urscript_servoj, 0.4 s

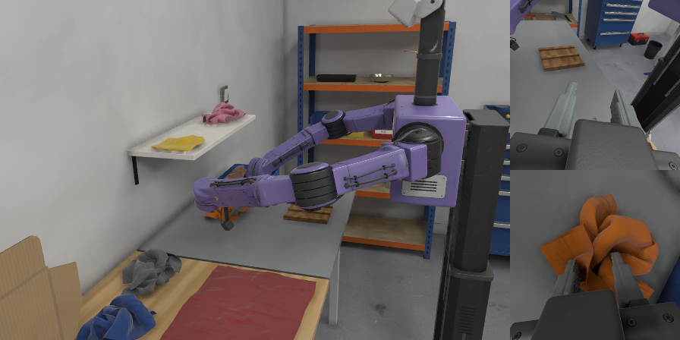R joints 77 24 72 58 -104 -40 13, 719 -175 32, 57 9 -82, 65 -66 38, 42. L joints 84 45 78 71 18 -108 -72, 496 143 234, -48 -82 -30, -86 50 0, 46. Torso joints 803. Base. Camera 148 1323 732, 28 -90 -32, -96 -29 -3
servoj([1.3491, 0.4259, 1.2490, 1.0103, -1.8070, -0.7011, 0.2326]) # right
rq_move(140) # right
servoj([1.4691, 0.7827, 1.3697, 1.2372, 0.3073, -1.8826, -1.2588]) # left
rq_move(132) # left
set_torso([0.803])
set_base([0.000, 0.000, 0.0000])

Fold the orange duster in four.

servoj([1.3464, 0.4239, 1.2451, 1.0079, -1.8201, -0.6918, 0.2407]) # right
rq_move(151) # right
servoj([1.4685, 0.7816, 1.3698, 1.2349, 0.3087, -1.8844, -1.2584]) # left
set_base([0.000, 0.000, 0.0002])
